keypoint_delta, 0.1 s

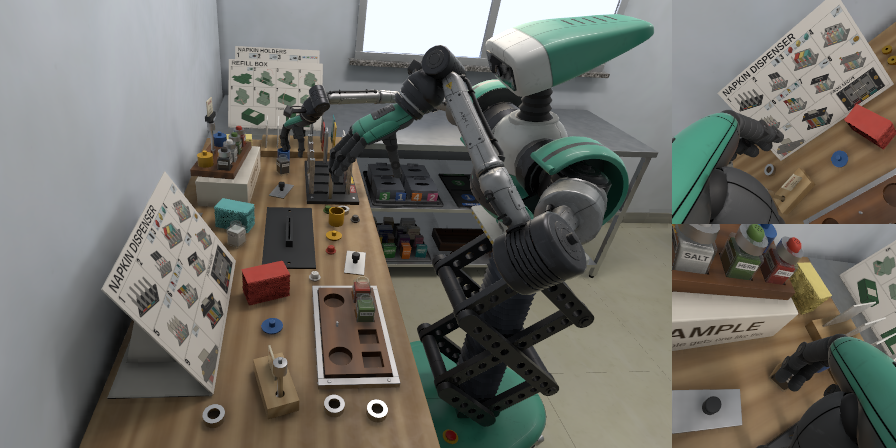R -101 601 1407, 1 100 -1, -67 1 74, 58, tips 15 10 124, 24 83 125, 7 84 125, -10 40 66, -21 39 59. L 81 361 766, 0 100 0, 100 0 9, 96, tips 15 12 123, 21 -106 124, 4 -106 125, -13 -107 122, -28 -104 102. Base. Camera 751, 4 53 85, 100 -7 0

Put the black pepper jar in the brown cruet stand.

R478506564494501496503500504t500500500i500500500m500500500r500500499l500500499 L500500500 B500500500
